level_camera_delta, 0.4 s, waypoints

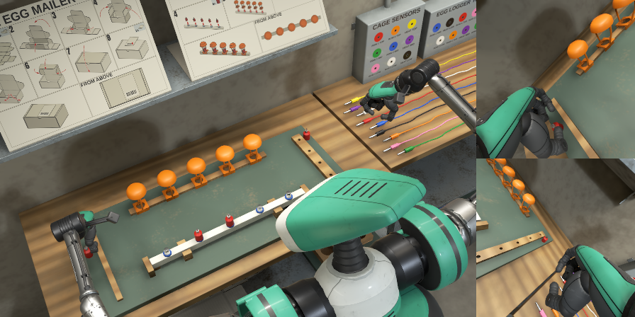R 308 1122 1236, -1 100 0, -80 -1 60, 10, tips 17 30 106, 18 65 108, 6 44 74, -10 40 66, -21 39 60. L -495 1214 915, 1 100 -1, 24 -1 -97, 18, tips 17 -24 106, 17 -70 108, 7 -44 74, -10 -40 66, -22 -39 59. Base. Camera 1306, -6 71 70, 100 9 0

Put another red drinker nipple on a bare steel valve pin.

R500500500500500500499t500500500i501499500m500500500r500500499l500500500 L458524498500462501501t501500500i500500500m500500500r500500499l500500499 B500499500
